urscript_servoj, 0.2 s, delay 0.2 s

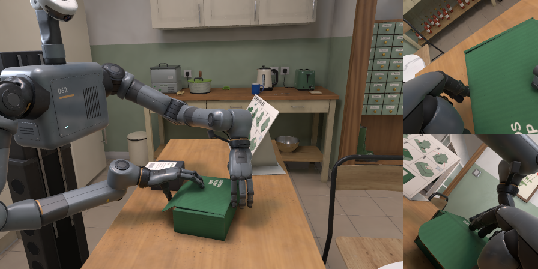R joints 8 34 -61 113 -44 -37 74, 469 46 60, 51 30 -80, 70 39 59, 96, tips 17 -7 122, 29 104 124, 6 105 125, -18 105 121. L joints 51 30 -43 80 65 -77 -22, 630 66 78, -9 20 -97, -38 90 22, 96, tips 17 13 122, 29 -104 124, 6 -107 125, -18 -107 121. Torso joints 653. Base. Camera 834 -729 522, -35 89 -30, 93 36 -3
servoj([0.1357, 0.5900, -1.0574, 1.9741, -0.7719, -0.6431, 1.2857]) # right
rq_move(1) # right
set_thumb([0.017, -0.007, 0.122]) # right
set_index([0.029, 0.104, 0.124]) # right
set_middle([0.006, 0.105, 0.125]) # right
set_ring([-0.018, 0.105, 0.121]) # right
servoj([0.8971, 0.5171, -0.7557, 1.3959, 1.1337, -1.3455, -0.3876]) # left
rq_move(0) # left
set_thumb([0.017, 0.013, 0.122]) # left
set_index([0.029, -0.104, 0.124]) # left
set_middle([0.006, -0.107, 0.125]) # left
set_ring([-0.018, -0.107, 0.121]) # left
set_torso([0.653])
set_base([0.000, 0.000, 0.0000])

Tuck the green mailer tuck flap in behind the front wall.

servoj([0.1376, 0.5910, -1.0574, 1.9730, -0.7701, -0.6403, 1.2852]) # right
rq_move(6) # right
set_thumb([0.016, -0.006, 0.122]) # right
set_index([0.029, 0.105, 0.124]) # right
set_ring([-0.018, 0.104, 0.121]) # right
servoj([0.8971, 0.5172, -0.7560, 1.3963, 1.1352, -1.3461, -0.3907]) # left
set_thumb([0.018, 0.012, 0.122]) # left
set_index([0.030, -0.110, 0.122]) # left
set_ring([-0.018, -0.106, 0.121]) # left
set_base([0.000, 0.000, -0.0002])
